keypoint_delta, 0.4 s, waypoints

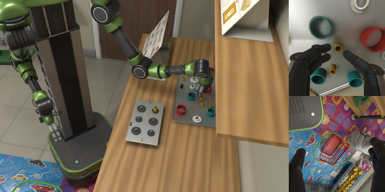R -485 1325 966, 20 94 -28, 54 -34 -77, 126, tips 0 -75 146, 12 74 147, -12 74 147. L 374 1130 1136, 0 100 0, 75 0 66, 24, tips 0 21 145, 12 -20 146, -12 -20 147. Base. Camera 2012, 2 72 70, 100 -3 0

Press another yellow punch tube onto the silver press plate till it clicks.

R500500500i500500500m500500500 L506504502496501497504501502t500500500i500500500m500500500 B500500500
